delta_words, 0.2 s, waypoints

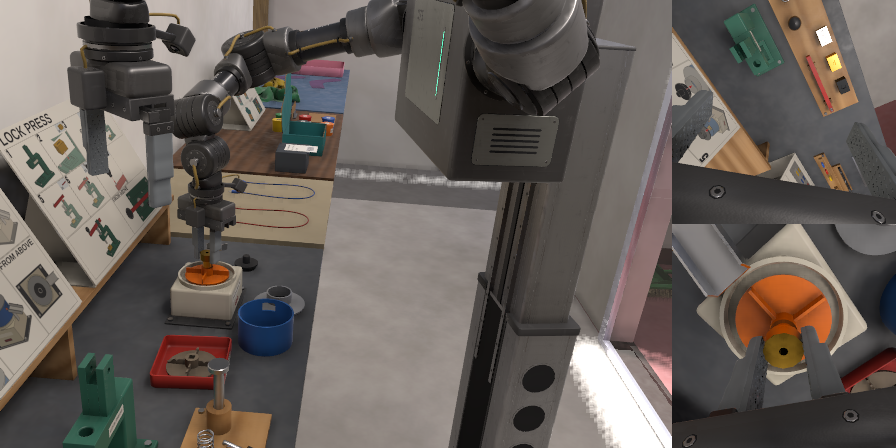R -225 563 1134, 0 100 0, 88 0 -47, 29. L -201 217 603, 0 100 0, 74 0 -68, 110. Base. Camera 685, 3 39 92, 100 -7 0

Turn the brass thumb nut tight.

R up 1 away 1 cw 42 close 7 L away 1 tipaway 0 B501500500
